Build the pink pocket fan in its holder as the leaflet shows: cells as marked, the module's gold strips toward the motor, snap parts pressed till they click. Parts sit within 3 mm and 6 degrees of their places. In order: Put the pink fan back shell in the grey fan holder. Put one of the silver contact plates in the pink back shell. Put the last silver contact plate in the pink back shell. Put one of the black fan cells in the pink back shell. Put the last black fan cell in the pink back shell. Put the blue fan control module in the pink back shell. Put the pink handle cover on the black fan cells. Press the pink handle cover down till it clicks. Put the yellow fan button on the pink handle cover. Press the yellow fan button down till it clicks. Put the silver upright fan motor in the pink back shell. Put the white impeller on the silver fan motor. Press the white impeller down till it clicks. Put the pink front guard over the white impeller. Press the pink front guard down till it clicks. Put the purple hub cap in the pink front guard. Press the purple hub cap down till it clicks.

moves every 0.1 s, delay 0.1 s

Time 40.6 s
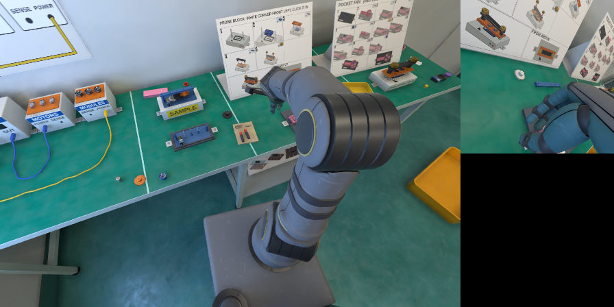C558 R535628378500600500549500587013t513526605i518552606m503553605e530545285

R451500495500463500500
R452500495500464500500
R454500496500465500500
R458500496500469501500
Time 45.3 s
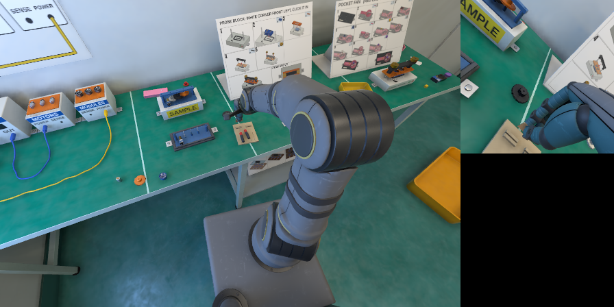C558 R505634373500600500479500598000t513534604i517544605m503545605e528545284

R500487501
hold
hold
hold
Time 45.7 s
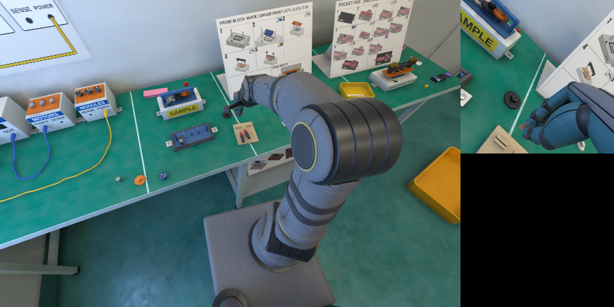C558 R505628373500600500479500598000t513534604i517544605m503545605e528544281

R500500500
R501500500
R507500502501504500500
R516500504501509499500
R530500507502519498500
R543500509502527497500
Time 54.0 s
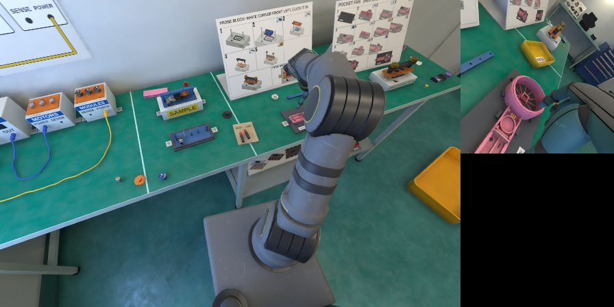C558 R571628385500600500595500531054t513493604i513584604m505537563e538553301

R471500486500501500500t500512488i500488488
R459500481500502500500t501511488i501490493
R450499476500503500500t501512492i501490498
R445499475t501511496i501495499
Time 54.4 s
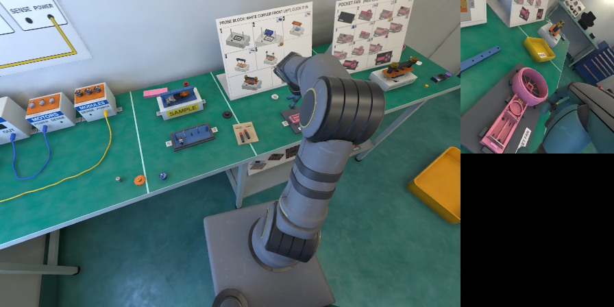C558 R560628380500600501595500530030t513509593i513566592m505537562e535550298

R443500473499503501500t500510499i500495500
R442500473499503501500t500504500i500497500
R443500473499503500500t500501500
R442500474499503500500
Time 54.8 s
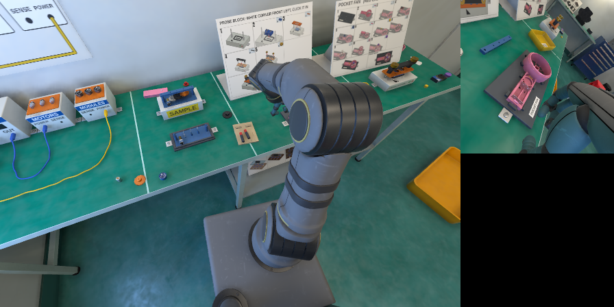C558 R541628371500600501596500527017t514518591i514560591m505537562e529547292

R442500474t500501500
R444500474499503501500t500502499i500496499
R447500475t500500499i500499500
R454500478499502500500t500501500
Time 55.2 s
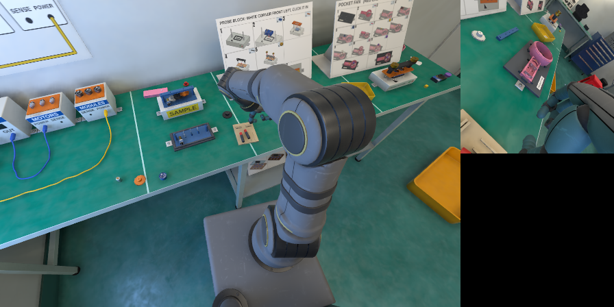C558 R521628361500600500597500524015t514519590i514558591m505537562e525546288

R466500484500502500500i500502500
R478500490i500501500
hold
hold
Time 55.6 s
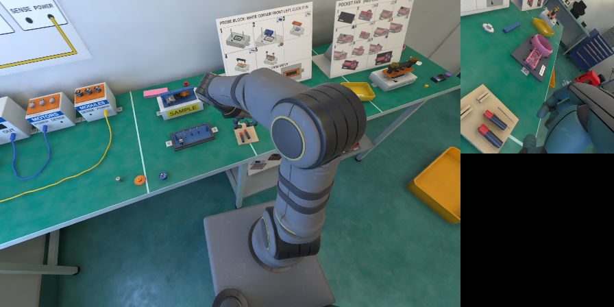C558 R509628356500600501598500522015t514520591i514559591m505537562e523546288

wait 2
Rt501501500i500499500
R500500502499499500500t501504499i501496499m500500499
Rt500502500i500498500
Rt500501500i500500501m501500500
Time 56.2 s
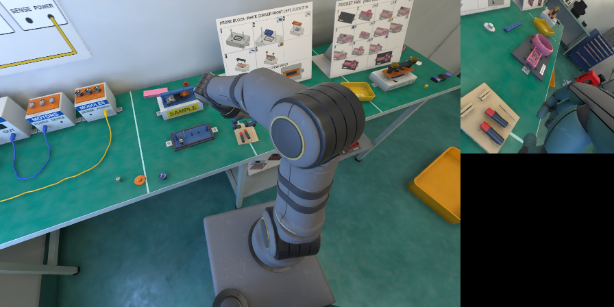C558 R509628356500600500598500522012t514522590i515557591m505537562e523546288

Rt500499500m500500501
Ri500501500
hold
R501501500t500499500
R502507500
R502515500
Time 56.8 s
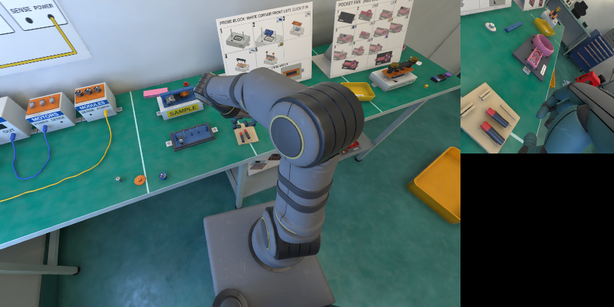C558 R509628356500600500597500522013t514521590i514558591m505537563e523547289

R503530500
R504542499e500507521
R504544499
R502538500
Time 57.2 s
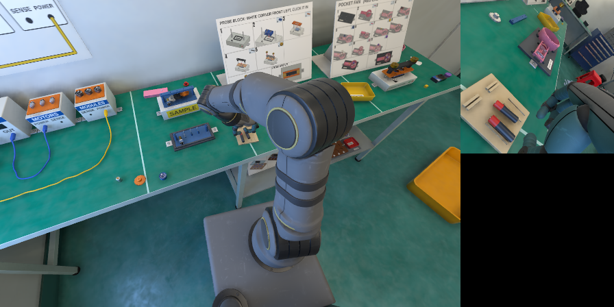C558 R510639356500600499597500522013t514521590i514558591m505537563e522548293

R500526503
R499517506
R498508509
R497503510
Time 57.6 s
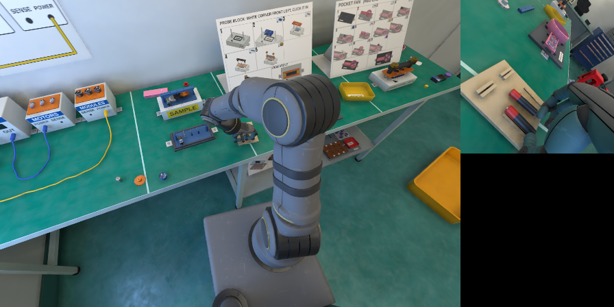C558 R510648357500600499597500522013t514521590i514558591m505537563e522551299

R496500507
R497500501
R498500498
hold
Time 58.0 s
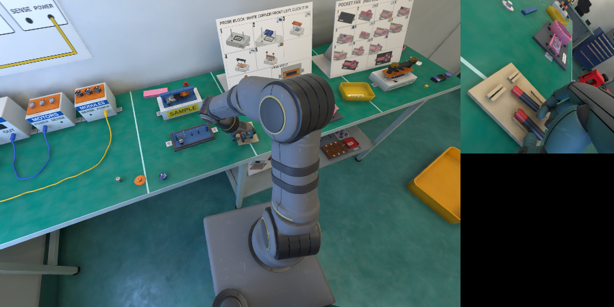C558 R509649358500600499597500522013t514521590i514558591m505537563e521553302

R500500500
hold
hold
Rt500505500i500495500
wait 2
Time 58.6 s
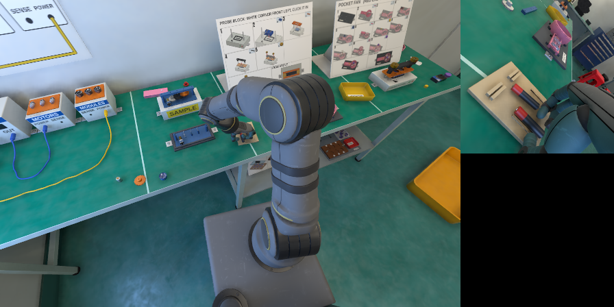C558 R509649358500600500597500522013t514521590i514557591m505537563e521552302

Ri501495500
Ri501495500
Rt500501500
Rt500502500i500495500
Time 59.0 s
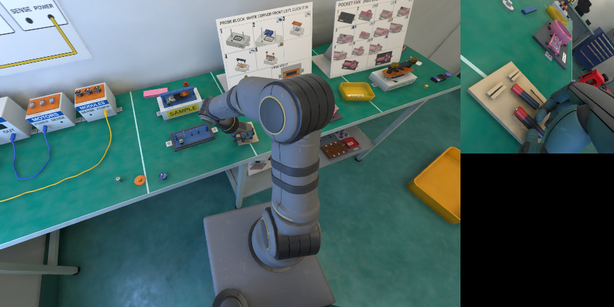C558 R509649358500600500597500522005t514526590i515551592m505537563e521552302

Rt500503500i500495500
Rt500503500i500495500
Rt500504500i500501500
Rt500500499i500498499
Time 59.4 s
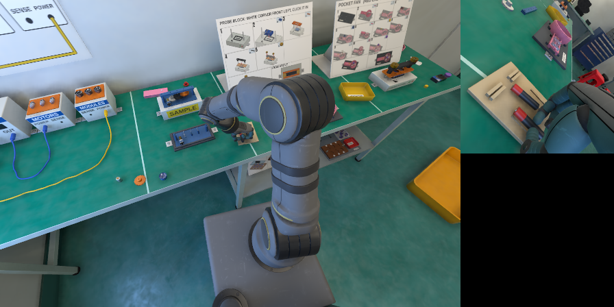C558 R509649358500600500597500522001t514528591i515547592m505537563e521552302

Rt501503498i501496497m500500498
R500498500m500500497
R500495500i501495498
R500486500m500500497
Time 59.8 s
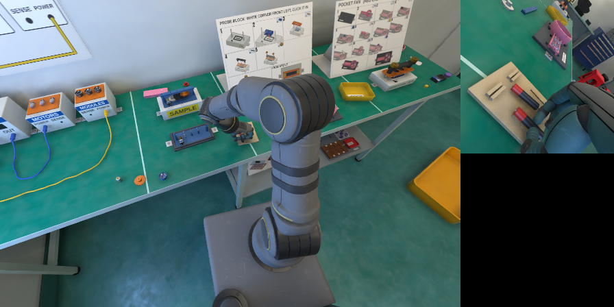C558 R509649358500600500597500522001t514528590i516547592m505537561e521552302

R501475501m500500497
R501464501t500504498
R500456501m500500497
R500458500
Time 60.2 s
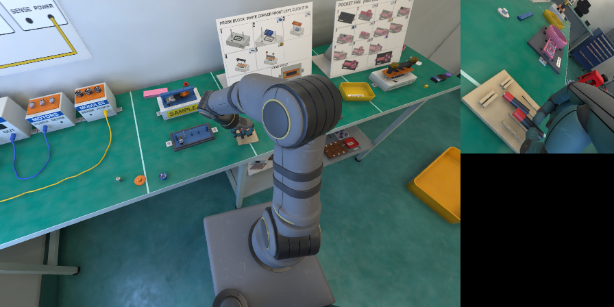C558 R508641358500600500597500522001t515528590i516546592m505537558e522550297

R500466500500500500500
R501478500m500501498
hold
hold
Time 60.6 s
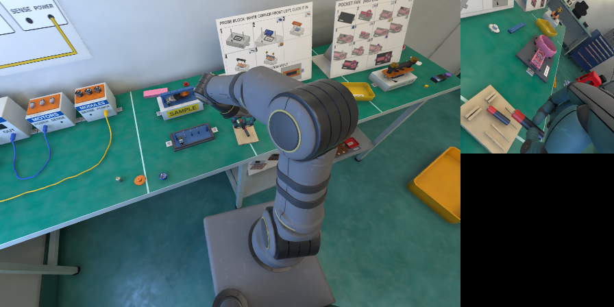C558 R508629358500600500597500522001t514528590i516546592m505537555e523547291

hold
hold
R508500501501504500500
R517500501502509501500
R535499502505517501500
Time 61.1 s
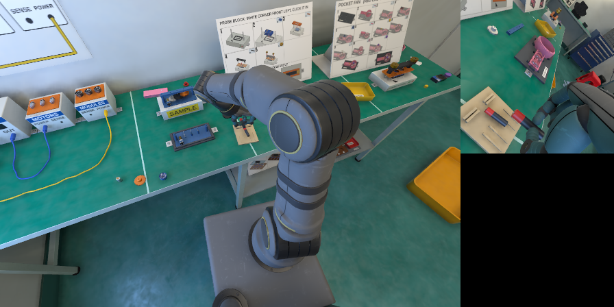C558 R509628358500600500598500522001t514528590i516546592m505538554e523547291

R550499502507525501500
R563500503508531500500
R568500503508534499500
R570500503509535498500
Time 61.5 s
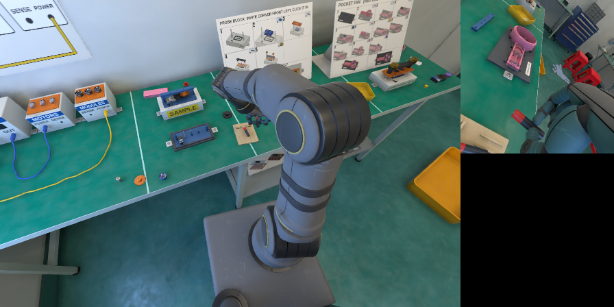C558 R524628359500600507600501496001t514528590i516546592m505538554e525547289

R570500503509536497500
R570500503509536496500
R570500503508536495500
R570500504508535495500e519511522
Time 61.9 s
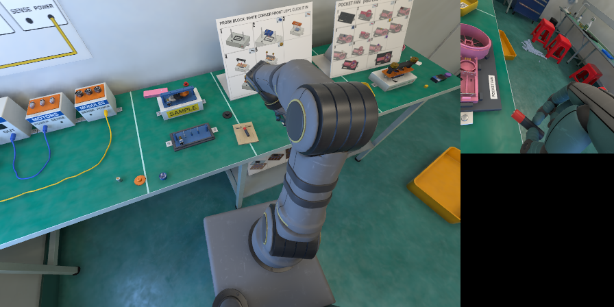C558 R548628361507598516589501454001t514528590i516546592m505538554e529548293

R569500504507535494500
R569500504507535493500
R568500504506536492500
R567500505505535492500
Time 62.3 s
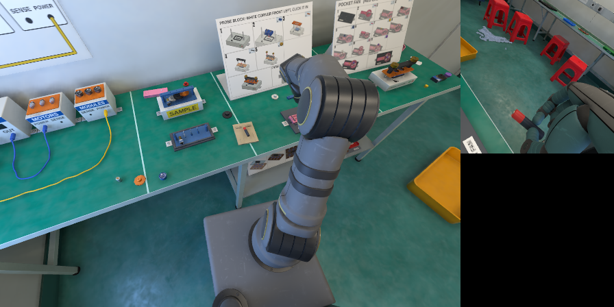C558 R573628362521596519562502421001t514528590i516546592m505538554e535552301

R562501505504532492500
R549501504502525493500
R533501502501517495500
R518500501501509497500
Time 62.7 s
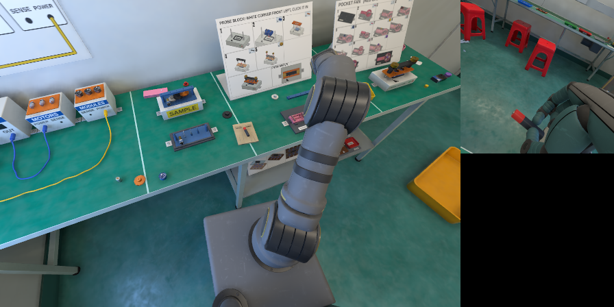C558 R595628363536593512527502404001t514528590i516546592m505538554e543562312

hold
hold
hold
hold
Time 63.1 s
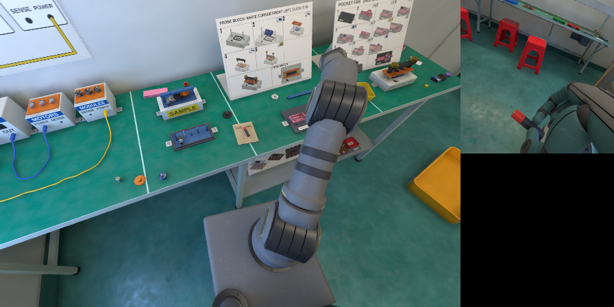C558 R600628363539591510519502402001t514528590i516546592m505538554e545565315

hold
R499499500
hold
R499499501
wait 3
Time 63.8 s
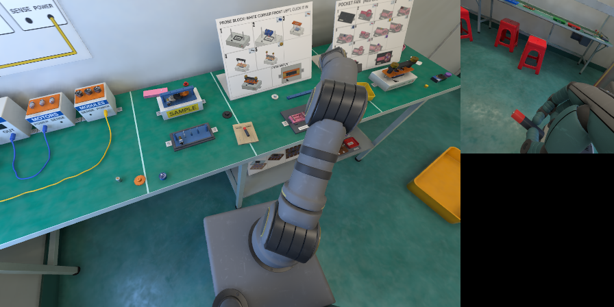C558 R599628364539591510519502402001t514528590i516546592m505538554e545565315

B501501501
B507507507
B517517519
B528528531
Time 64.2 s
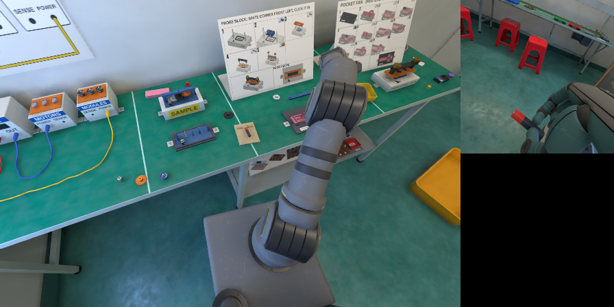C558 R597628365539592510520502402001t514528590i516546592m505538554e544565315

B534535538
B535536538
B530531532
B520520521
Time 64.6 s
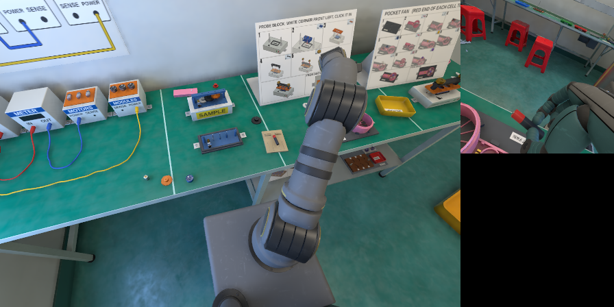C558 R599629366539591510520502402001t514528590i516546592m505538554e548565315

hold
hold
hold
hold
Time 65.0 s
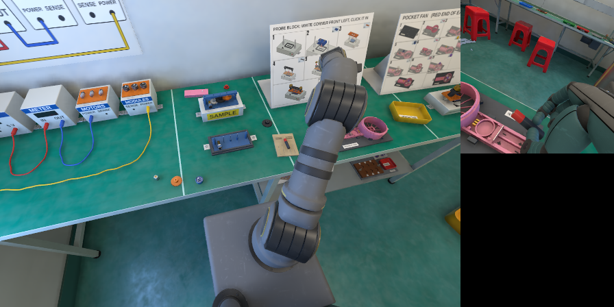C558 R604628363539591509518502402001t514528590i516546592m505538554e549565315

hold
hold
R501505500
R503513500
R506525501
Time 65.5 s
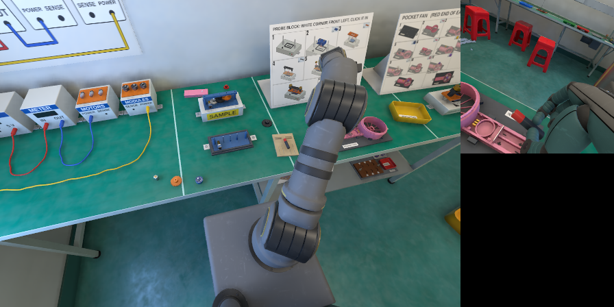C558 R604629363539591509518502402001t514528590i516546592m505538554e549565315

R508533501t502504499
R507531501
R505524500
R503513500
